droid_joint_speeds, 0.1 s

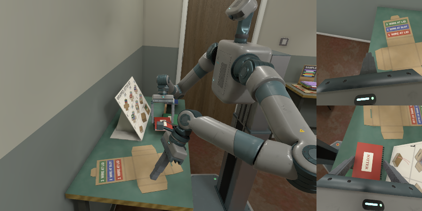R joints 26 28 -41 131 -121 99 159, 415 -55 75, 0 45 -89, 100 -1 0, 112. L joints 8 74 -20 133 -132 78 58, 492 446 123, 45 8 -89, 17 -99 0, 0. Torso joints 779. Base. Camera 540 1001 670, -8 -91 -42, -100 6 5

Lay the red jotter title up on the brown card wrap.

[0.24, -0.49, -0.26, -0.42, -0.21, 0.03, -0.01, 0.20, 0.00, 0.00, 0.00, 0.00, 0.00, 0.01, 0.00, 1.00, 0.000, 0.000, 0.000, 0.00]
